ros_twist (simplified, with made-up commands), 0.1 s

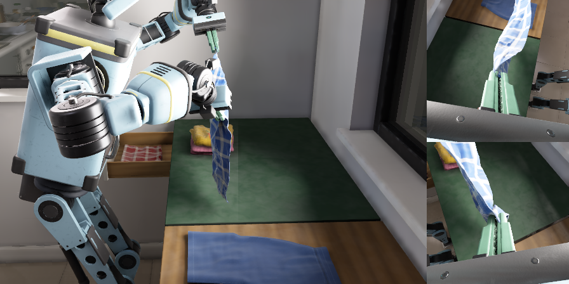R 394 -213 1125, 33 66 -67, 94 -27 20, 2. L 400 171 1233, 18 -64 -74, -98 -10 -15, 2. Base. Camera 328 -1394 1533, 4 92 -38, 100 -4 0

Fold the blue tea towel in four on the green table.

right_twist: {linear: {x: -0.047, y: 0.014, z: 0.156}, angular: {x: -0.22, y: 0.05, z: 0.46}}
right_gripper: {position: 0.000}
left_twist: {linear: {x: -0.053, y: 0.047, z: -0.034}, angular: {x: 0.13, y: -0.09, z: -0.15}}
left_gripper: {position: 0.005}
cmd_vel: {linear: {x: 0.000, y: 0.000}, angular: {z: 0.00}}
